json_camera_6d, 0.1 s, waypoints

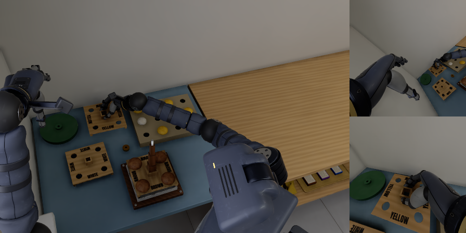R -305 -16 1457, -61 63 47, -31 -74 60, 28, tips 14 24 124, 24 66 126, 6 67 125, -10 42 56, -22 42 51. L -313 -40 796, -10 34 93, 8 94 -34, 96, tips 15 12 123, 21 -106 124, 4 -106 125, -13 -107 122, -28 -104 102. Base. Camera 1199, 7 -64 -77
{"right": {"position": [-0.305, -0.016, 1.457], "rotation": [-0.727, -0.218, -0.651, -0.310, -0.741, 0.595], "gripper": 0.028, "thumb": [0.014, 0.024, 0.124], "index": [0.024, 0.066, 0.126], "middle": [0.006, 0.067, 0.125], "ring": [-0.010, 0.042, 0.056], "little": [-0.022, 0.042, 0.051]}, "left": {"position": [-0.313, -0.040, 0.796], "rotation": [0.992, -0.038, 0.119, 0.076, 0.938, -0.338], "gripper": 0.096, "thumb": [0.015, 0.012, 0.123], "index": [0.021, -0.106, 0.124], "middle": [0.004, -0.106, 0.125], "ring": [-0.013, -0.107, 0.122], "little": [-0.028, -0.104, 0.102]}, "base": [0.000, 0.000, 0.000]}

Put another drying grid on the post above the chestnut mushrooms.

{"right": {"position": [-0.270, -0.026, 1.406], "rotation": [-0.667, -0.107, -0.737, -0.483, -0.691, 0.537], "gripper": 0.013, "thumb": [0.018, 0.055, 0.114], "index": [0.022, 0.050, 0.121], "middle": [0.006, 0.054, 0.120], "ring": [-0.011, 0.043, 0.056], "little": [-0.021, 0.041, 0.052]}, "left": {"position": [-0.312, -0.040, 0.796], "rotation": [0.992, -0.039, 0.118, 0.077, 0.939, -0.334], "gripper": 0.096, "thumb": [0.015, 0.012, 0.123], "index": [0.021, -0.106, 0.124], "middle": [0.004, -0.106, 0.125], "ring": [-0.013, -0.107, 0.122], "little": [-0.028, -0.104, 0.102]}, "base": [0.000, 0.000, 0.000]}
